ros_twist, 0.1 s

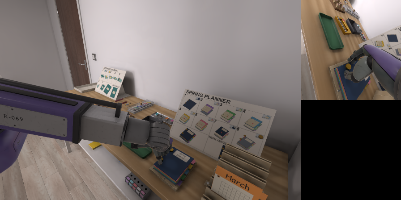R 609 -187 59, 10 -6 -99, 59 81 1, 32, tips 15 24 122, 23 71 123, 7 71 123, -9 31 78, -18 32 70. Base. Camera 345 -559 517, 46 80 -38, 87 -49 1

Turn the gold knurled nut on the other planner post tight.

twist: {linear: {x: -0.005, y: 0.002, z: -0.002}, angular: {x: 0.03, y: -0.01, z: 2.05}}
gripper: {position: 0.032}
thumb: {thumb_x: 0.000, thumb_y: 0.000, thumb_z: 0.000}
index: {index_x: 0.000, index_y: 0.000, index_z: 0.000}
middle: {middle_x: 0.000, middle_y: 0.000, middle_z: 0.000}
ring: {ring_x: 0.000, ring_y: 0.000, ring_z: 0.000}
little: {little_x: 0.000, little_y: 0.000, little_z: 0.000}
cmd_vel: {linear: {x: 0.000, y: 0.000}, angular: {z: 0.00}}
